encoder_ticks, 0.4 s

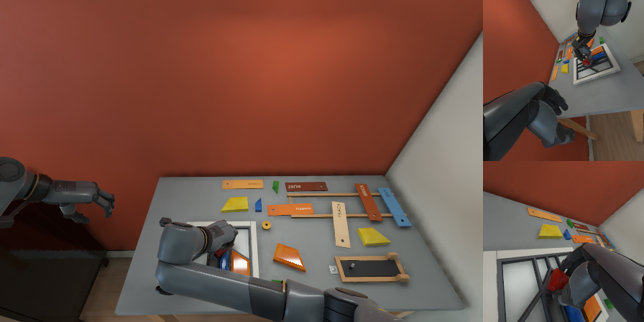R joints 30 -1 -73 83 -5 -112 119, 429 86 39, 1 -1 -100, 70 -71 1, 34, tips 16 20 124, 26 70 125, 6 71 125, -13 42 56. L joints -10 54 17 109 88 -82 -53, 441 420 152, 1 -1 -100, -51 86 -1, 37, tips 17 -20 124, 26 -74 125, 6 -74 125, -13 -40 67. Torso joints 724. Base. Camera 132 5 683, 71 4 -70, 5 -100 0
2390,2034,1222,2993,1995,777,3405,34,16,20,124,26,70,125,6,71,125,-13,42,56,1930,2668,2236,3293,3052,1114,1440,37,17,-20,124,26,-74,125,6,-74,125,-13,-40,67,724,0,0,2048

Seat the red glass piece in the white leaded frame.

2386,2033,1218,2981,1993,790,3410,19,17,36,120,25,61,123,6,64,123,-13,42,56,1930,2668,2236,3293,3052,1114,1440,37,17,-20,124,26,-74,125,6,-73,124,-13,-40,67,725,0,0,2048
